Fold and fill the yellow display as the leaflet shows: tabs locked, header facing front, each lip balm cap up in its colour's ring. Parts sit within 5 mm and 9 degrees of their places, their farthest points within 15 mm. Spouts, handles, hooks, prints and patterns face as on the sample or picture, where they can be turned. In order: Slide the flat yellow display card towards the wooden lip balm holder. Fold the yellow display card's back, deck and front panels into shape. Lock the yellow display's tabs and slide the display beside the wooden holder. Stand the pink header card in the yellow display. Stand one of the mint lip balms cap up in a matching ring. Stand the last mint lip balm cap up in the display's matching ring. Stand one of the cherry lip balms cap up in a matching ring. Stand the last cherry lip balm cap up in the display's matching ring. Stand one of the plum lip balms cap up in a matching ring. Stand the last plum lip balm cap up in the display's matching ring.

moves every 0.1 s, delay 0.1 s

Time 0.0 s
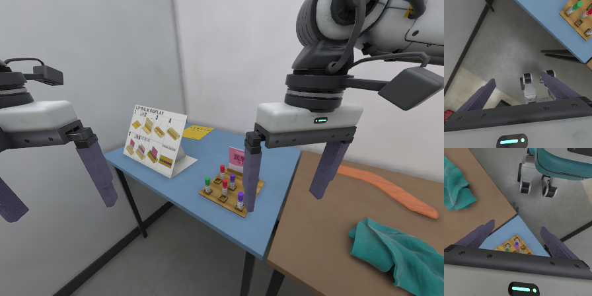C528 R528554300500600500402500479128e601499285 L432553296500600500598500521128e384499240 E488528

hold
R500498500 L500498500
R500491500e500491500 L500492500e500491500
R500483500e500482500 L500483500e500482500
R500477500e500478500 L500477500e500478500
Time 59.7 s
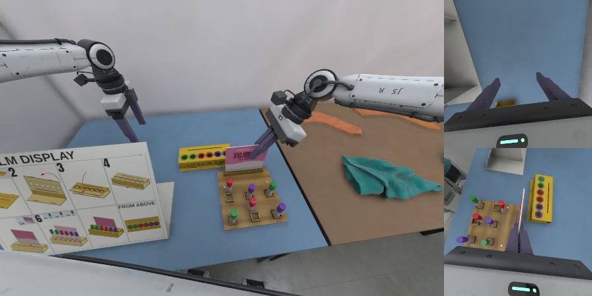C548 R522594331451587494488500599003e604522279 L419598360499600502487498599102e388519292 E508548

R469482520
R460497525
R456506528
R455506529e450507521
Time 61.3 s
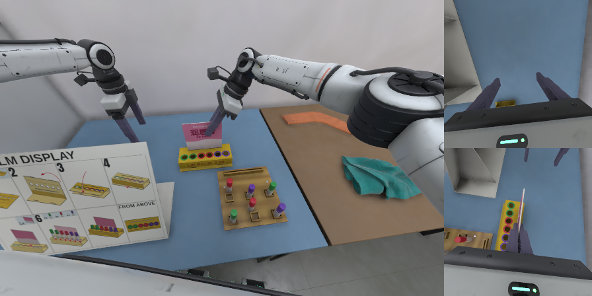C548 R486595354451587494488500599003e560530295 L419598360499600501487498599102e388519291 E508548

R500512501
R500516501
R500517501499501500500
R500515500499501500517
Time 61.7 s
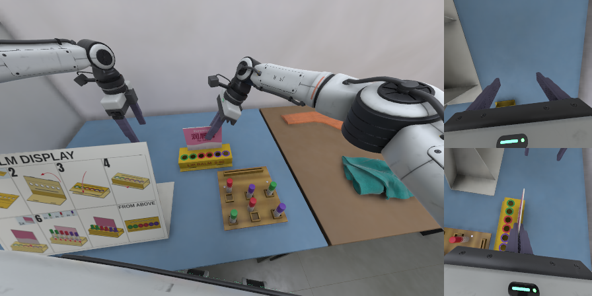C548 R486600354451587493488501599003e559532295 L419598360499600501487498599102e388519291 E508548

R500509500500500500500
hold
hold
hold
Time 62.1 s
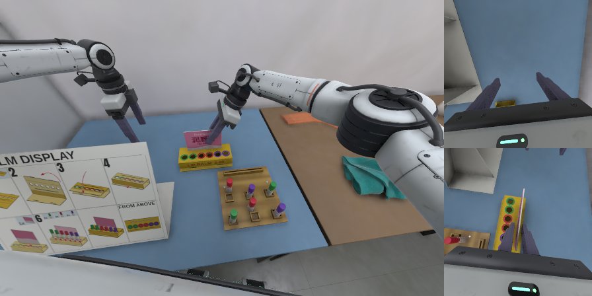C548 R486603354451587493488501599020e558535295 L419598360499600502487498599102e388519291 E508548

hold
R507491501
R515481502
R523470502
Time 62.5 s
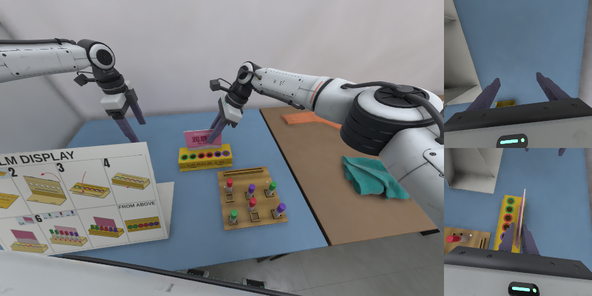C548 R489599355451587494489501599020e561533295 L419598360499600501487498599102e388519291 E508548

R527465499
R523473487500502500500
R516485473500505500500e544477490
R510496462500506500500e545478485
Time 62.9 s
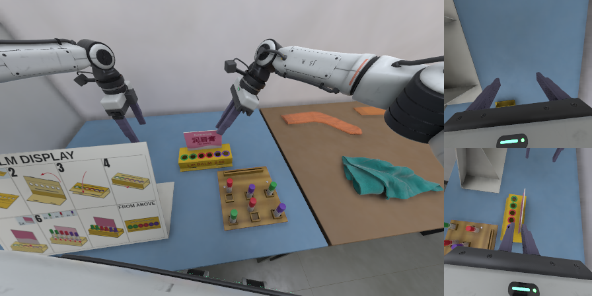C548 R498589351450587495491500600020e572526294 L419598360499600501487498599102e388519291 E508548

R504504454500506500500e540480483
R500510449499506500500
R500510448499507500500
R501511448499506500500
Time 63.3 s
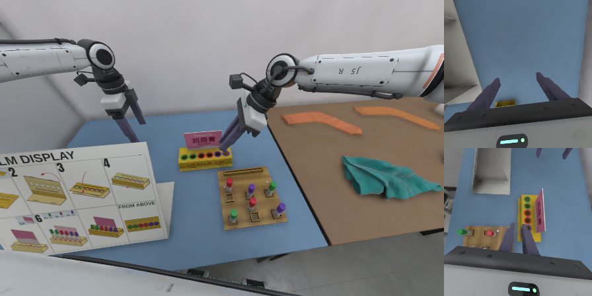C548 R499591329450587502503500600020e592515284 L419598360499600501487498599102e388519291 E508548

R502511448499505500503
R504511448499505500500
R506510448499504500506e509477484
R509511449499502500500
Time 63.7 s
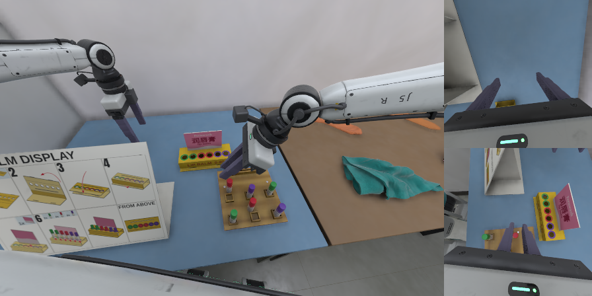C548 R501595309450587505510500599026e598509279 L419598360499600501487499599102e388519291 E508548

R511511451500501500500
R511509458
R509507468499500500500
R506505481e505501497
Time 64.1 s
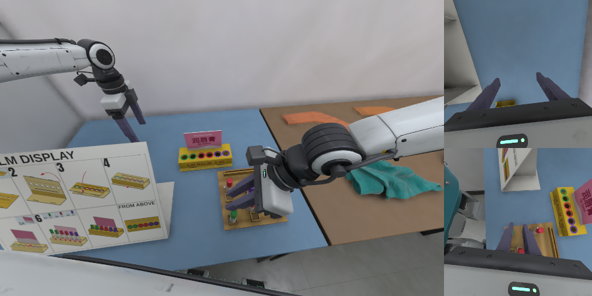C548 R506599288450586507512499599026e600499272 L419597360499600501487498599102e388519292 E508548

hold
hold
hold
R499501499
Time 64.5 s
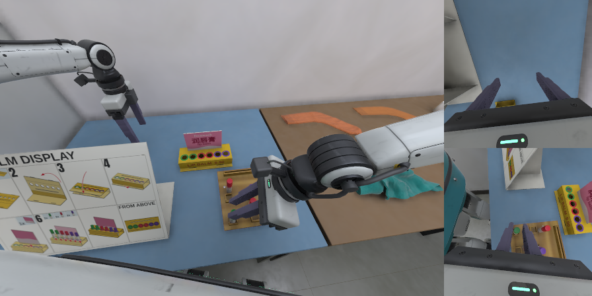C548 R506600286450587506512500599026e601500272 L419598360499600501487498599102e388519291 E508548

R500507499e501509504
R500514499e502519508
R499518500e504524510
R500520500e505526509
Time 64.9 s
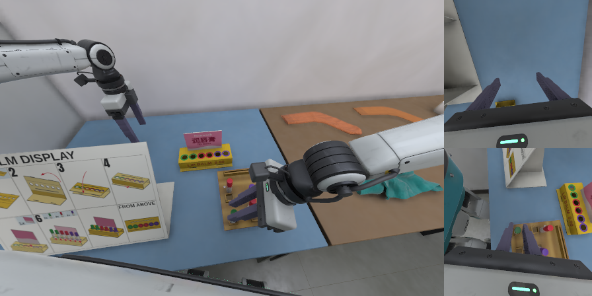C548 R506605286450587506512500599026e602506275 L419598360499600501487498599102e388519291 E508548

R501518500e502521507
R500515501
R500509500
hold
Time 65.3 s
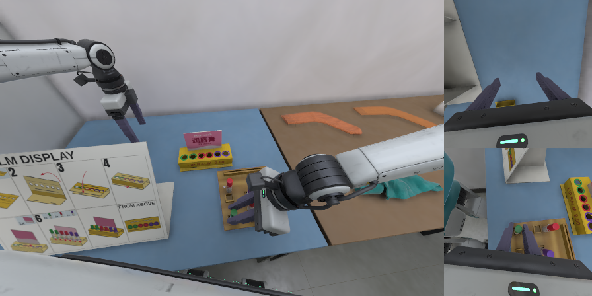C548 R506612286450587506512500599026e603513277 L419598360499600502487498599102e388519291 E508548

hold
R500499500500500500490
hold
hold
hold
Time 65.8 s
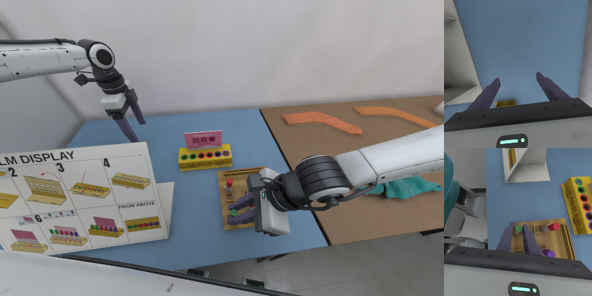C548 R506611286450587506512500599021e603513277 L419598360499600502487498599102e388519291 E508548

hold
hold
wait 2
R500489500
R498477502
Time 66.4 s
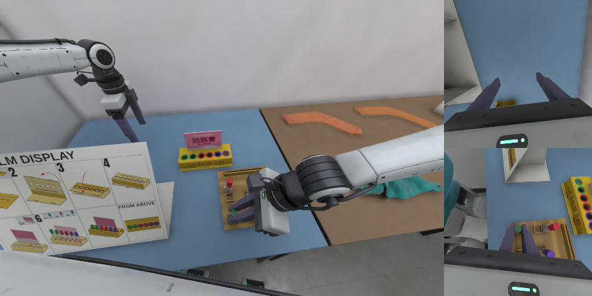C548 R506610286450587506512500599018e603511276 L419598360499600501487498599102e388519291 E508548

R491471511
R482472523
R473483533
R468495539
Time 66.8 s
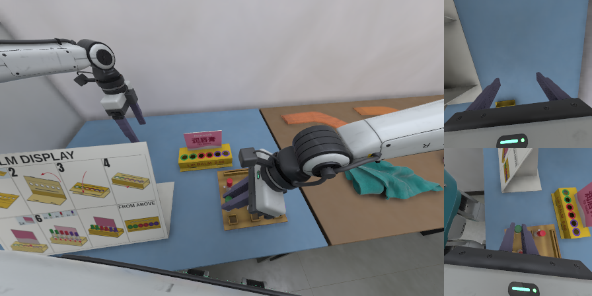C548 R499599295451587506512500599018e598507278 L419598360499600502487498599102e388519292 E508548

R466501541
R466502542
R466502542
R466502543501501500500
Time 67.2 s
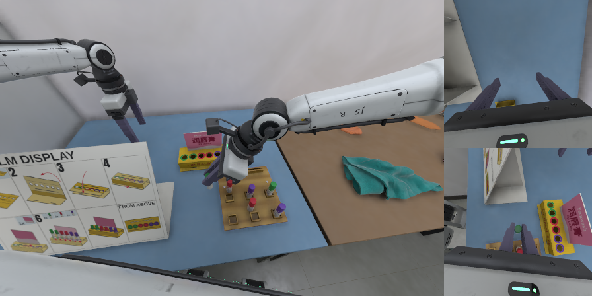C548 R484599313450587505512501599018e584515288 L419598360499600502487498599102e388519291 E508548

R467502543
R467502543
R467502543
R468503541
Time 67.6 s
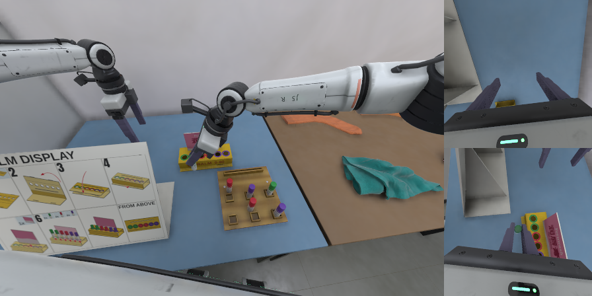C548 R469600331451587505512501599018e567524294 L419598360499600502487498599102e388519291 E508548

R474502533
R482502524
R492501513
R498501505
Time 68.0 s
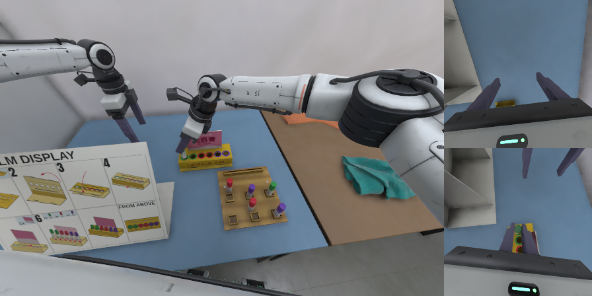C548 R461601342451587505512501599018e555529295 L419598360499600502487498599102e388519291 E508548

hold
hold
R500503501
R500506501
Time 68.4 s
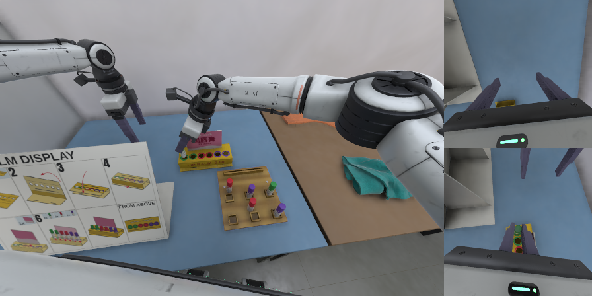C548 R461601342451587506512500599018e555530295 L419598360499600502487498599102e388519291 E508548

R500509500
R501510500
R501513500
R500517500
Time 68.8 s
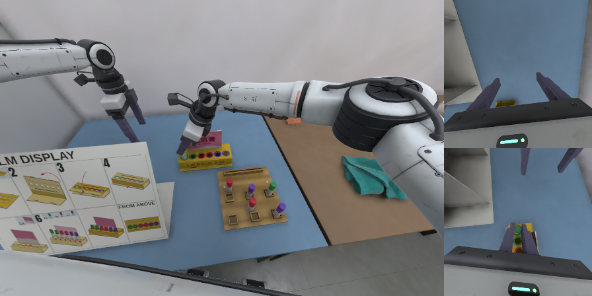C548 R461606342451587506512500599018e554532295 L419598360499600502487498599102e388519291 E508548

R500518500
R500515501500500500507e496505499
R500509500e498503500
R500502500
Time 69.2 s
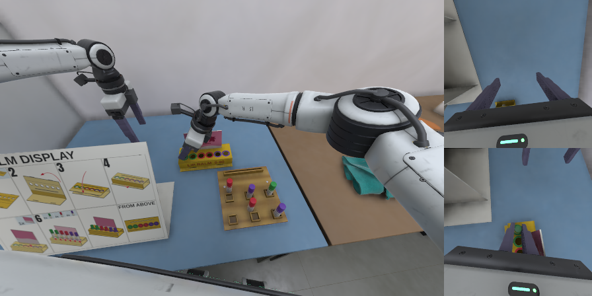C548 R461612342451587506512500599018e553535295 L419598360499600501487498599102e388519291 E508548

hold
hold
hold
R507492499
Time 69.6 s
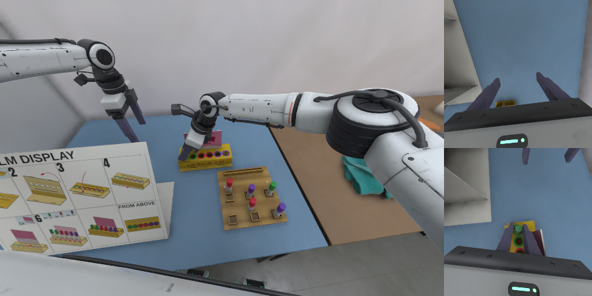C548 R461612342451587506512500599025e553535295 L419598360499600502487498599102e388519291 E508548

R516483498
R528478494
R537479488
R543486483
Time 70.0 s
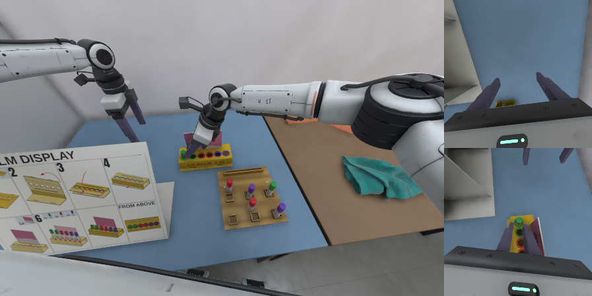C548 R470605340451587507513500599025e562530295 L419598360499600501487498599102e388519291 E508548

R545495480e547484489
R546499478
R547499477
R547498477
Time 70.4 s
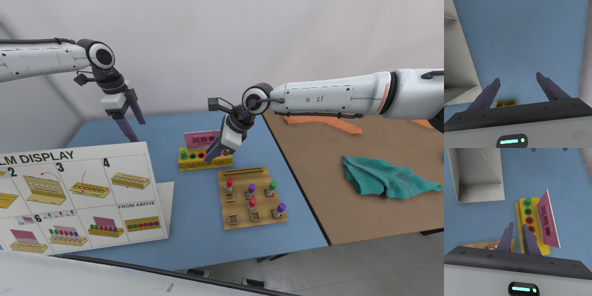C548 R492602330450586507513499599025e588522288 L419597360499600501487498599102e388519291 E508548

R547499477
R547499478
R547499478
R547499478e537497469
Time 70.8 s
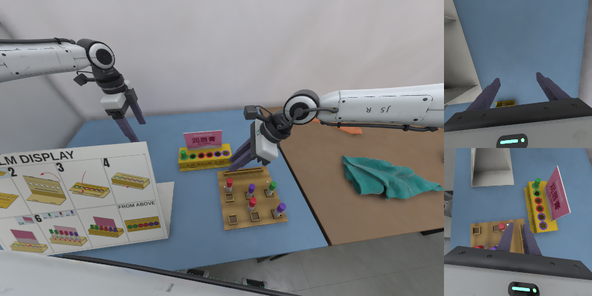C548 R512601320450586507513500599025e607521277 L419597360499600501487498599102e388518291 E508548

R546499478
R545498478
R544499479
R535499483
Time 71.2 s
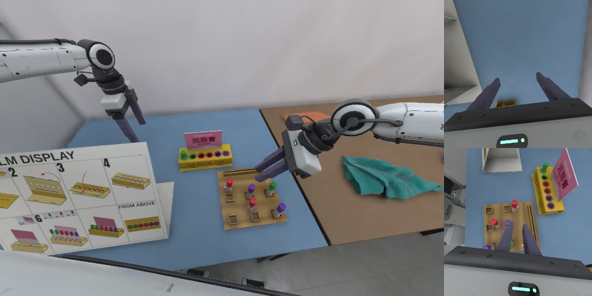C548 R532600311450586507513499599025e622522260 L419598360499600501487498599102e388519291 E508548

R524500488
R512500494
hold
hold
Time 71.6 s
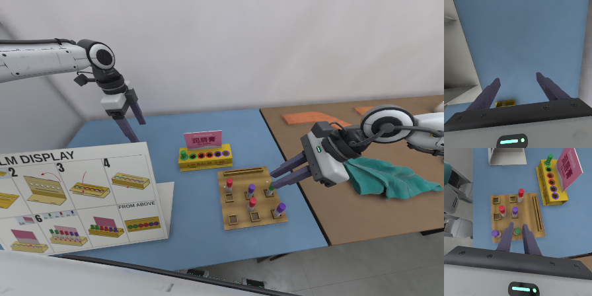C548 R539600308450587506512500599025e626524254 L419598360499600501487498599102e388519292 E508548

hold
hold
R501507501
R501514501
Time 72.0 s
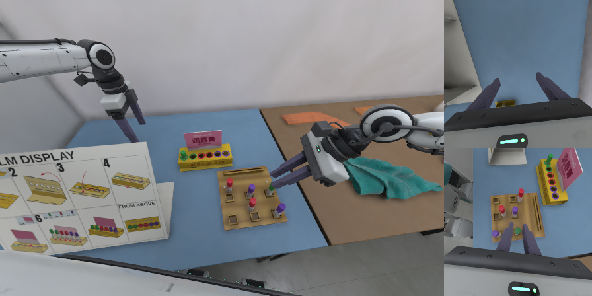C548 R539601308451587506512500599025e626524254 L419598360499600502487498599102e388519292 E508548

R500519501
R500520500
R500518500
R500514500e498502504
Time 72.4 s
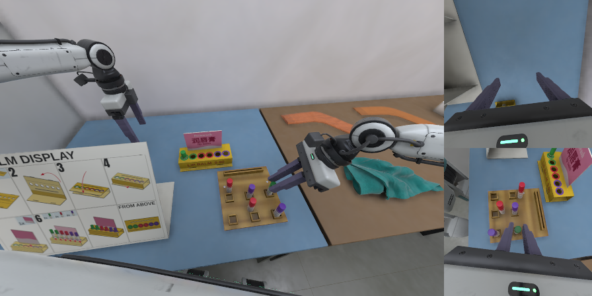C548 R539609308451587506512500599025e625527256 L419598360499600502487498599102e388519291 E508548

R500508500
hold
hold
R500500500500500500491
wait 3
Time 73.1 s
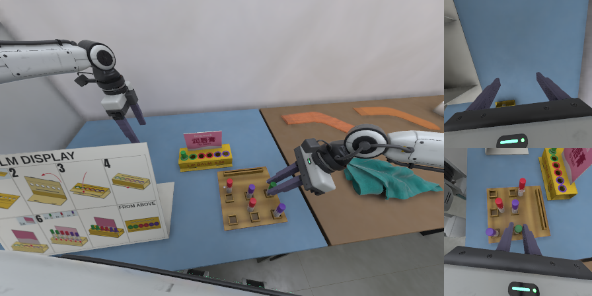C548 R539612308450587506512500599025e625528257 L419598360499600501487498599102e388519292 E508548

hold
hold
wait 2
R500489500
R499478501
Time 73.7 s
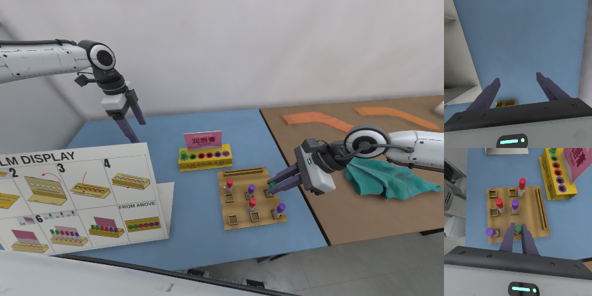C548 R539611308451587506512500599018e625527256 L419598360499600501487498599102e388519291 E508548

R490471506
R478472511
R465482517
R458495521e469490537
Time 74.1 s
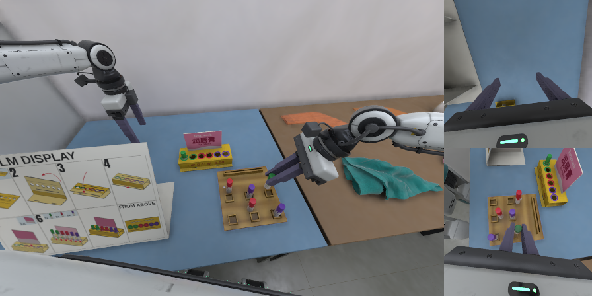C548 R532600312451587506512500599018e620522263 L419598360499600502487498599102e388519292 E508548

R455501522e464493538
R454501523501500500497e463497535
R454502522e462500532
R454501523e460500529
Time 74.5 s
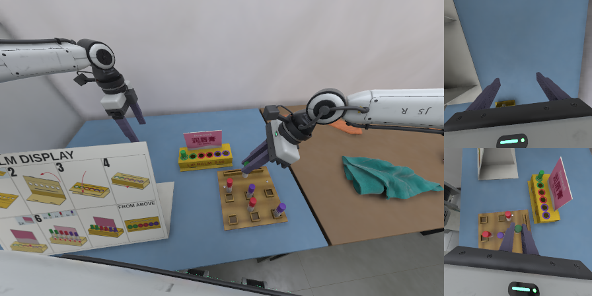C548 R512599321451587505512500599018e603520279 L419597360499600502487498599102e388518291 E508548

R455501523e459503526
R455501523e458505523
R455502523e457507520
R455502523e456509517
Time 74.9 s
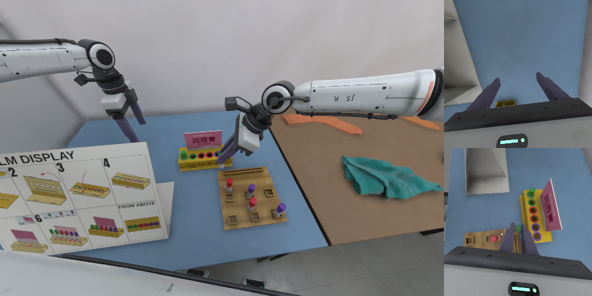C548 R492600331451587505512500599018e584522290 L419598360499600502487498599102e388519291 E508548

R455501523e454510514
R458501521e454510511
R466501518e463508506
R477501513
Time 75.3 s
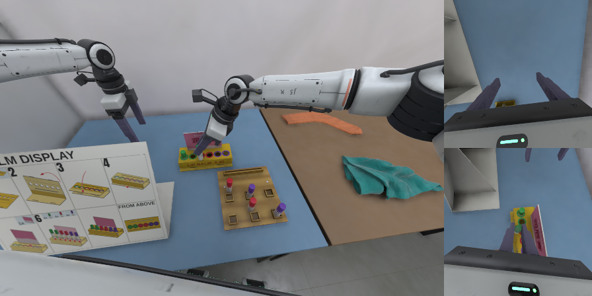C548 R474601340451587505512500599018e565526295 L419598360499600502487498599102e388518291 E508548

R489501507
hold
hold
hold
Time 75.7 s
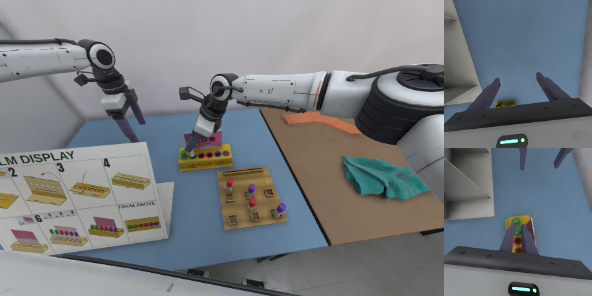C548 R469601343451587506512500599018e562527295 L419598360499600502487498599102e388519291 E508548

hold
hold
R500503501
R500506501
R499508501
